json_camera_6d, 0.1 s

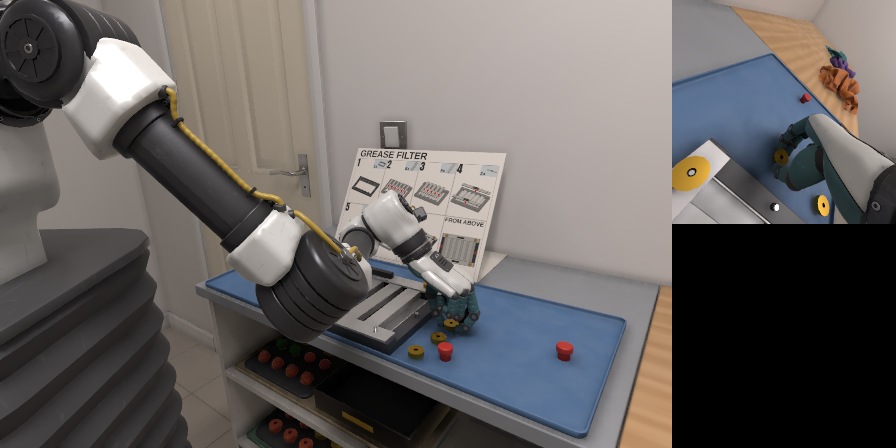R 206 175 767, 7 95 30, 86 9 -49, 18, tips 15 30 124, 23 64 125, 6 62 125, -9 40 62, -21 40 56. Base. Camera 1284, -7 -95 -30
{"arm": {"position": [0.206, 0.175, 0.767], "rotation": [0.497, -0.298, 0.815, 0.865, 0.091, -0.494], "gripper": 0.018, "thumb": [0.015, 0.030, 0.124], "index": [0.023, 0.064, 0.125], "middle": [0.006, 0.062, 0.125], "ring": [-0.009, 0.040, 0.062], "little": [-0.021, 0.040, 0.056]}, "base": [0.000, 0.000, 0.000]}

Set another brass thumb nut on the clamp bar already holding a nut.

{"arm": {"position": [0.205, 0.162, 0.762], "rotation": [0.497, -0.298, 0.815, 0.864, 0.091, -0.494], "gripper": 0.003, "thumb": [0.018, 0.053, 0.115], "index": [0.021, 0.050, 0.120], "middle": [0.006, 0.051, 0.121], "ring": [-0.009, 0.040, 0.059], "little": [-0.021, 0.040, 0.054]}, "base": [0.000, 0.000, 0.000]}
